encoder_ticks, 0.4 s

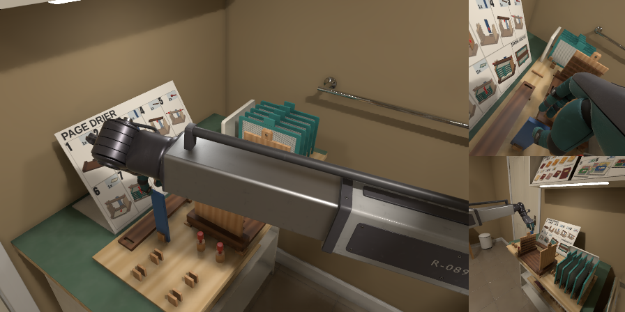R joints -25 96 240 -39 -96 107, 769 200 193, 20 3 -98, 13 -99 0, 24, tips 15 28 122, 24 67 123, 6 67 123, -9 31 79, -19 32 70. Torso joints 661. Base. Camera 240 524 695, 54 -61 -57, -74 -67 2
1765,3140,240,1606,956,3265,24,15,28,122,24,67,123,6,67,123,-9,31,79,-19,32,70,661,0,0,2048

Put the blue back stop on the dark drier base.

1765,3116,236,1608,975,3280,14,15,34,122,24,63,123,6,62,123,-9,31,77,-18,32,70,661,0,0,2048
